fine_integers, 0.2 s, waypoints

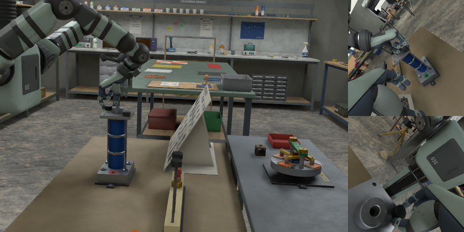R 396 -8 235, 0 0 -100, -100 -10 0, 10, tips 12 23 104, 13 55 105, 6 36 60, -8 34 53. L 412 175 251, 0 0 -100, -26 97 0, 52, tips 12 -7 105, 20 -71 105, 5 -71 105, -9 -34 55. Base. Camera 677 -1355 502, -4 98 -21, 100 5 4
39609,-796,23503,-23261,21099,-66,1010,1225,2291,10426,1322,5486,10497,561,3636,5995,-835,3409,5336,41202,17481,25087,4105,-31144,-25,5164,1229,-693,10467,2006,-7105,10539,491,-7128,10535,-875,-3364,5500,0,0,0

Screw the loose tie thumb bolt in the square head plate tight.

39673,-955,23551,-18228,25613,-57,0,1437,4098,9839,1511,3625,9918,560,3636,5790,-835,3409,5140,41259,17321,25095,4103,-31145,-59,5199,1250,-653,10469,2004,-7159,10538,487,-7207,10536,-876,-3356,5499,3,-8,3
